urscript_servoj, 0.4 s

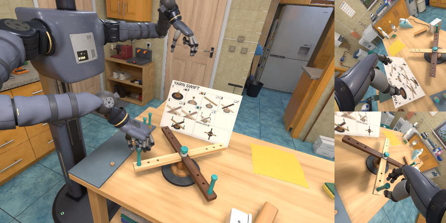R joints 65 57 -87 119 45 -52 44, 486 -159 190, 0 0 -100, 87 50 1, 29, tips 15 25 124, 24 69 126, 6 69 126, -10 41 66, -22 39 59. L joints 89 64 -57 123 75 -97 54, 475 260 474, 0 0 -100, -100 0 0, 88, tips 15 5 124, 24 -95 126, 6 -99 125, -10 -40 66, -21 -39 60. Torso joints 883. Base. Camera 752 -606 648, -31 81 -50, 91 40 8
servoj([1.1398, 0.9936, -1.5128, 2.0822, 0.7778, -0.9040, 0.7659]) # right
rq_move(177) # right
set_thumb([0.015, 0.025, 0.124]) # right
set_index([0.024, 0.069, 0.126]) # right
set_middle([0.006, 0.069, 0.126]) # right
set_ring([-0.010, 0.041, 0.066]) # right
set_little([-0.022, 0.039, 0.059]) # right
servoj([1.5501, 1.1129, -1.0011, 2.1514, 1.3147, -1.6845, 0.9422]) # left
rq_move(22) # left
set_thumb([0.015, 0.005, 0.124]) # left
set_index([0.024, -0.095, 0.126]) # left
set_middle([0.006, -0.099, 0.125]) # left
set_ring([-0.010, -0.040, 0.066]) # left
set_little([-0.021, -0.039, 0.060]) # left
set_torso([0.883])
set_base([0.000, 0.000, 0.0000])

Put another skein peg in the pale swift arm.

servoj([1.1341, 1.1398, -1.4921, 2.2164, 0.7860, -0.9156, 0.7836]) # right
rq_move(176) # right
set_thumb([0.015, 0.024, 0.124]) # right
set_little([-0.021, 0.039, 0.059]) # right
servoj([1.4215, 1.1373, -1.0534, 2.3055, 1.2044, -1.6176, 1.0757]) # left
rq_move(118) # left
set_thumb([0.015, -0.014, 0.124]) # left
set_index([0.024, -0.076, 0.125]) # left
set_middle([0.006, -0.080, 0.125]) # left
set_ring([-0.010, -0.041, 0.066]) # left
set_little([-0.021, -0.039, 0.059]) # left
set_base([0.000, 0.000, -0.0001])
